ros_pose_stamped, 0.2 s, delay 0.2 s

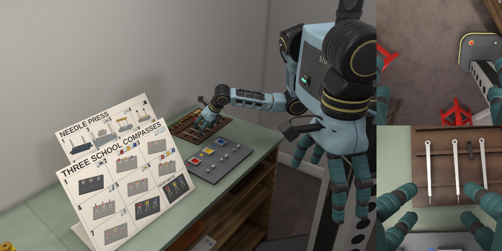R 381 -417 84, 31 -40 -87, -79 -62 1, 47, tips 19 -30 132, 19 33 132, -19 33 131, -19 -33 132. L 352 448 468, 0 0 -100, 0 -100 0, 112, tips 19 66 131, 19 -66 131, -19 -66 131, -19 66 131. Base. Camera 622 794 814, -12 -85 -51, -98 17 -5
right_pose: {position: {x: 0.3807, y: -0.4173, z: 0.0839}, orientation: {x: 0.868, y: -0.423, z: 0.232, w: 0.116}}
right_gripper: {position: 0.0473}
right_thumb: {thumb_x: 0.0185, thumb_y: -0.0302, thumb_z: 0.1315}
right_index: {index_x: 0.0186, index_y: 0.0333, index_z: 0.1316}
right_middle: {middle_x: -0.0186, middle_y: 0.0327, middle_z: 0.1314}
right_ring: {ring_x: -0.0186, ring_y: -0.0335, ring_z: 0.1316}
left_pose: {position: {x: 0.3517, y: 0.4481, z: 0.4681}, orientation: {x: 1.000, y: 0.000, z: -0.001, w: 0.001}}
left_gripper: {position: 0.1117}
left_thumb: {thumb_x: 0.0186, thumb_y: 0.0661, thumb_z: 0.1311}
left_index: {index_x: 0.0186, index_y: -0.0661, index_z: 0.1310}
left_middle: {middle_x: -0.0186, middle_y: -0.0661, middle_z: 0.1310}
left_ring: {ring_x: -0.0186, ring_y: 0.0661, ring_z: 0.1310}
base: {forward: 0.0000, left: 0.0000, turn_left: 0.000}

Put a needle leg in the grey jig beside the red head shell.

right_pose: {position: {x: 0.4042, y: -0.4354, z: 0.0795}, orientation: {x: 0.872, y: -0.415, z: 0.233, w: 0.113}}
right_gripper: {position: 0.0177}
right_thumb: {thumb_x: 0.0185, thumb_y: -0.0169, thumb_z: 0.1305}
right_index: {index_x: 0.0186, index_y: 0.0172, index_z: 0.1312}
right_middle: {middle_x: -0.0186, middle_y: 0.0163, middle_z: 0.1310}
right_ring: {ring_x: -0.0186, ring_y: -0.0171, ring_z: 0.1311}
base: {forward: 0.0000, left: 0.0001, turn_left: 0.000}
